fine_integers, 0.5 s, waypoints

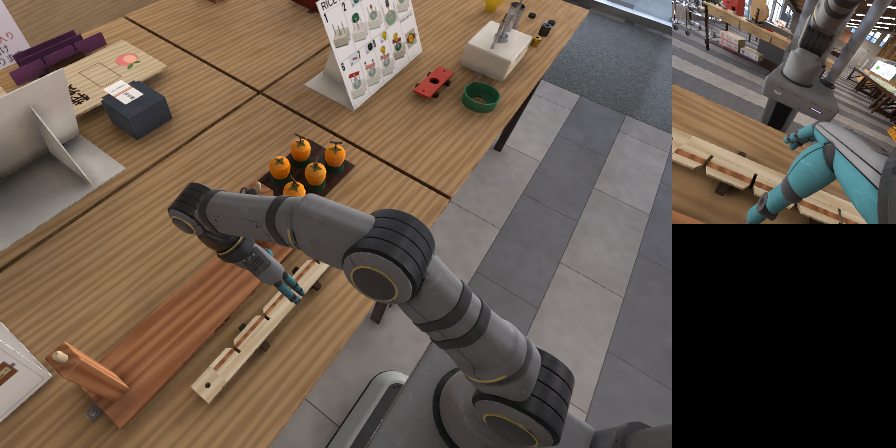R 465 21 97, -1 -35 -94, -98 18 -6, 81, tips 13 -10 103, 18 89 104, 3 90 105. Base. Camera 213 255 757, 30 -49 -82, -80 -60 6
46490,2093,9698,18368,-22162,3969,8060,1261,-1038,10329,1781,8902,10426,341,8965,10527,0,0,0

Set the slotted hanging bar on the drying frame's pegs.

46037,5064,8236,20266,-20314,3578,8060,1258,-1031,10331,1784,8895,10429,337,8960,10529,7,3,0
